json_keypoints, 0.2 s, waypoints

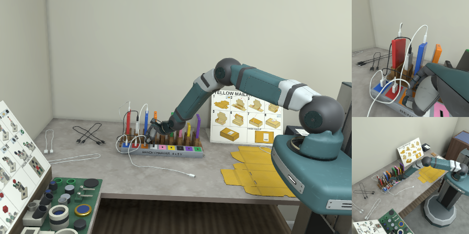R 554 -549 63, 57 0 -82, 6 -100 4, 0, tips 18 35 106, 19 52 107, 7 43 72. Base. Camera 540 741 707, -9 -93 -37, -99 6 10
{"arm": {"points": [485.8, -549.3, 161.9, 553.7, -539.4, 62.9, 554.9, -559.4, 63.8], "thumb": [17.8, 35.0, 105.7], "index": [19.3, 51.6, 106.9], "middle": [6.5, 43.4, 72.4]}, "base": [0.0, 0.0, 0.000]}

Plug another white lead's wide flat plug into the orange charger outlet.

{"arm": {"points": [485.6, -549.4, 161.2, 553.6, -539.3, 62.3, 554.8, -559.3, 63.1], "thumb": [21.7, 61.5, 87.5], "index": [25.3, 29.4, 87.8], "middle": [6.5, 43.4, 69.5]}}
